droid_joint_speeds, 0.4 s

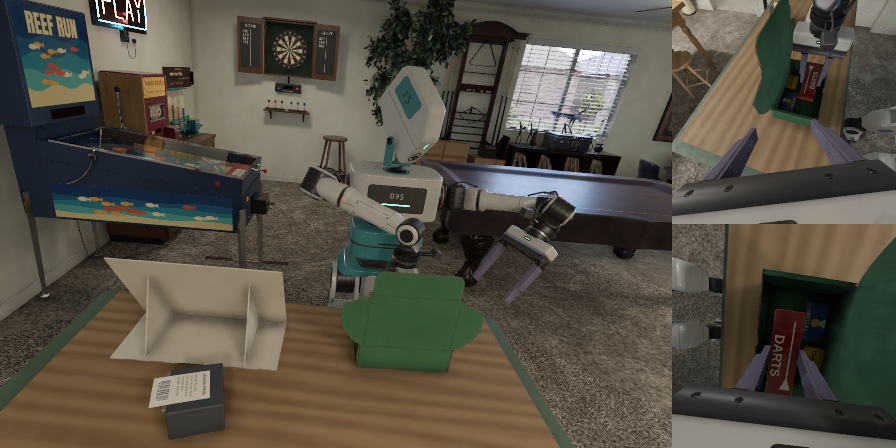R joints 110 9 -113 76 -66 77 -30, 504 -25 927, 0 0 -100, 100 0 0, 49. L joints 104 60 -89 92 -60 73 -33, 526 211 1056, 21 -56 -80, -91 -40 5, 99. Torso joints 324. Base. Camera 1369 -259 1548, -92 4 -38, 1 100 9

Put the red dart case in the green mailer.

[-0.20, -0.04, -0.15, 0.01, -0.13, -0.25, 0.03, 0.69, 0.00, 0.00, 0.00, 0.00, 0.00, 0.00, 0.00, 0.23, 0.000, 0.000, 0.000, 0.000]
